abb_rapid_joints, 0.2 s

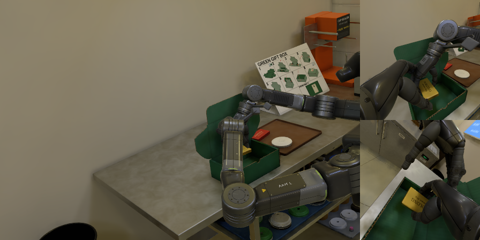R joints 94 2 -61 60 89 -77 -28, 575 111 122, -1 4 -100, 14 99 4, 53, tips 16 14 124, 21 82 125, 4 82 125, -13 82 122, -28 78 109. L joints 91 62 -64 114 82 -45 43, 542 144 199, 16 -57 -81, -90 26 -36, 96, tips 15 12 123, 15 -110 122, -4 -104 123, -15 -107 122, -28 -104 102. Torso joints 180. Base. Camera -475 1245 914, 71 -59 -38, -67 -73 -14
T_ROB_R: MoveAbsJ [94.4,2.2,-61.2,59.5,89.3,-76.8,-28.1], vmax, fine, tool0;
T_ROB_R: g_MoveTo 53.0;
T_ROB_R: Set_thumb [15.7,13.9,124.3];
T_ROB_R: Set_index [20.9,82.0,125.1];
T_ROB_R: Set_middle [3.7,81.8,125.2];
T_ROB_R: Set_ring [-12.8,81.6,121.9];
T_ROB_R: Set_little [-27.7,78.0,109.1];
T_ROB_L: MoveAbsJ [91.4,61.6,-63.7,113.6,82.4,-45.5,43.4], vmax, fine, tool0;
T_ROB_L: g_MoveTo 96.0;
T_ROB_L: Set_thumb [15.1,12.1,122.8];
T_ROB_L: Set_index [15.2,-110.4,121.7];
T_ROB_L: Set_middle [-4.1,-104.1,123.1];
T_ROB_L: Set_ring [-15.1,-106.7,121.7];
T_ROB_L: Set_little [-28.1,-104.5,101.9];
Set_torso [179.8];
Set_base [0.0,0.0,0.0];

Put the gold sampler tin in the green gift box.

T_ROB_R: MoveAbsJ [96.6,-1.2,-62.5,55.9,89.5,-78.3,-29.3], vmax, fine, tool0;
T_ROB_R: g_MoveTo 38.1;
T_ROB_R: Set_thumb [16.6,31.8,121.3];
T_ROB_R: Set_index [20.9,73.4,124.4];
T_ROB_R: Set_middle [4.0,76.2,124.3];
T_ROB_R: Set_ring [-12.0,78.8,121.6];
T_ROB_R: Set_little [-27.6,77.9,109.1];
T_ROB_L: MoveAbsJ [91.3,59.7,-64.3,113.2,85.6,-45.6,39.8], vmax, fine, tool0;
T_ROB_L: Set_thumb [15.2,12.2,122.7];
T_ROB_L: Set_index [25.2,-104.4,124.7];
T_ROB_L: Set_middle [5.9,-107.1,126.1];
T_ROB_L: Set_ring [-13.0,-107.1,121.4];
T_ROB_L: Set_little [-28.1,-102.5,102.9];
Set_base [0.0,0.1,0.0];
